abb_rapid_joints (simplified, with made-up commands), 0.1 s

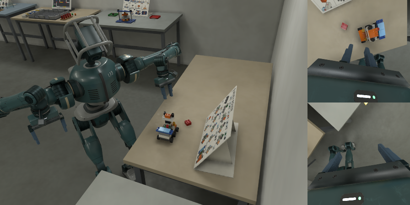R joints 140 69 -109 104 -66 112 -143, 369 -361 306, 0 0 -100, 0 -100 0, 110. L joints 127 75 -103 131 99 -92 57, 360 287 218, 26 -1 -96, 2 -100 1, 35. Torso joints 304. Base. Camera 1295 -412 996, -69 44 -58, 58 81 -7
T_ROB_R: MoveAbsJ [139.6,69.0,-109.4,104.1,-66.0,112.0,-143.1], v10, fine, tool0;
T_ROB_R: g_MoveTo 110.0;
T_ROB_L: MoveAbsJ [126.9,75.2,-103.1,131.3,99.4,-92.1,56.7], v10, fine, tool0;
T_ROB_L: g_MoveTo 35.2;
Set_torso [304.5];
Set_base [0.0,0.0,0.0];

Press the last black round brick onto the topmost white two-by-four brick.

T_ROB_L: MoveAbsJ [128.7,86.3,-100.7,133.0,99.9,-98.4,48.1], v500, fine, tool0;
T_ROB_L: g_MoveTo 75.2;
Set_base [0.1,0.0,0.0];
